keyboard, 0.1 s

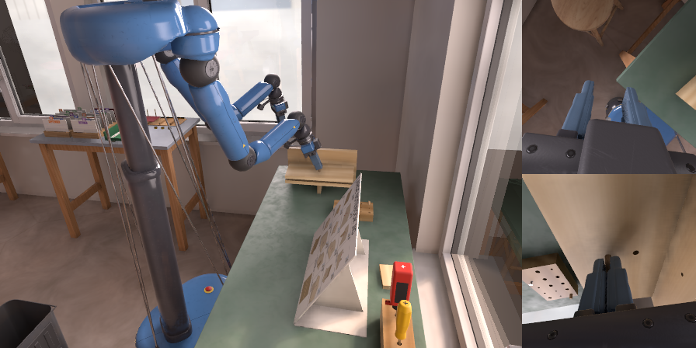R 201 719 1454, 40 92 -2, 19 -6 98, 6. L 67 644 1772, 18 98 11, 28 5 -96, 36. Base. Camera 1648, -3 46 89, 100 6 0

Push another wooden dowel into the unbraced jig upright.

R> f2 x6
